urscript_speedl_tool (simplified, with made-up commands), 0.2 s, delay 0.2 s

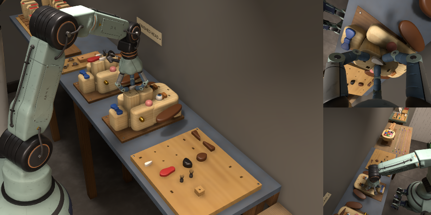R -100 820 1238, 5 100 3, 81 -6 58, 30, tips 0 -26 132, 18 11 133, -18 11 133. Base. Camera 957, 1 59 80, 100 -2 0

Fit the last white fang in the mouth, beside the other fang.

speedl(in_tool([-0.048, -0.011, -0.102, 0.00, 0.00, 0.04]), a=5)
rq_move(194)
set_thumb([0.000, -0.006, -0.005])
set_index([0.000, 0.000, 0.000])
set_middle([0.000, 0.000, 0.000])
set_base([0.000, 0.000, 0.00])
